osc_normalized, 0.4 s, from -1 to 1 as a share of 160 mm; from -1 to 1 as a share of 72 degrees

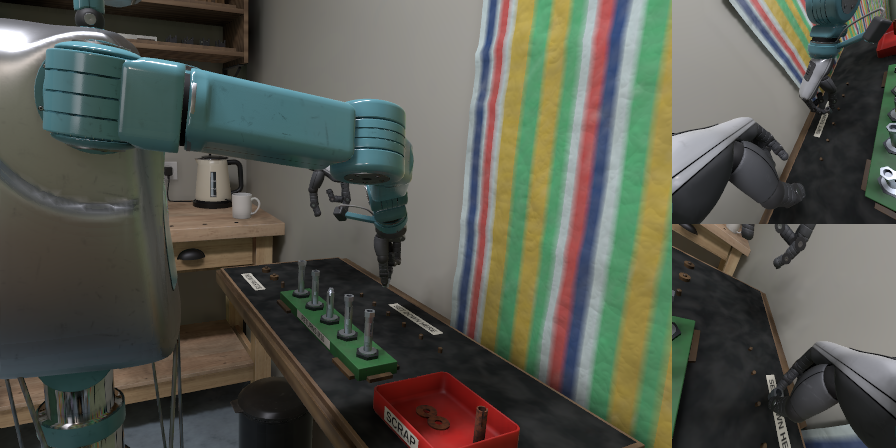R 570 36 100, 1 0 -100, 71 70 0, 3, tips 15 34 124, 16 61 125, 7 44 71. L 523 219 204, 0 0 -100, -86 51 0, 25, tips 15 -19 124, 15 -74 126, 6 -44 74. Base. Camera 37 -815 422, 43 88 -21, 90 -43 4

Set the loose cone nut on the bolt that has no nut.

[-0.187, -0.033, 0.206, -0.001, 0.003, 0.386, 1.00, 0.000, 0.000, 0.000, 0.000, 0.000, 0.000, 0.001, 0.001, -0.017, 0.000, 0.000, 0.000, 0.000, 0.000, 0.000, 0.50, 0.000, 0.000, 0.000, 0.000, 0.000, 0.000, 0.000, 0.000, 0.000, 0.000, 0.000, 0.000]
